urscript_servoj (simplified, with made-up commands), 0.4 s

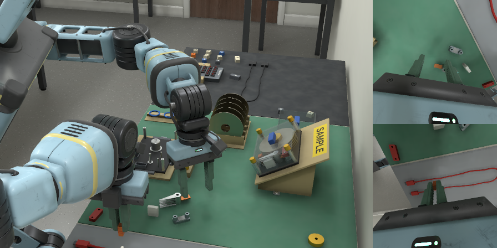R joints 148 61 -114 130 -82 81 -12, 402 -262 71, 0 1 -100, 98 -20 0, 9. L joints 126 -8 -95 61 -85 80 3, 556 -123 51, 6 -11 -99, -91 -41 -1, 50. Torso joints 320. Base. Camera 525 -1041 765, 1 86 -51, 100 -1 0
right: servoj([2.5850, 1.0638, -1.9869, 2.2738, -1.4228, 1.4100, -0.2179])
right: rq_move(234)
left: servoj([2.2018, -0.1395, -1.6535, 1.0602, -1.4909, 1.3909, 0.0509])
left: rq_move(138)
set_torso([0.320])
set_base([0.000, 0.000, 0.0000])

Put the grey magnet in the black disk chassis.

right: servoj([2.5888, 1.1514, -1.9888, 2.2628, -1.4378, 1.4518, -0.3059])
right: rq_move(255)
left: servoj([2.1690, -0.0593, -1.6375, 1.3283, -1.5940, 1.1895, 0.1490])
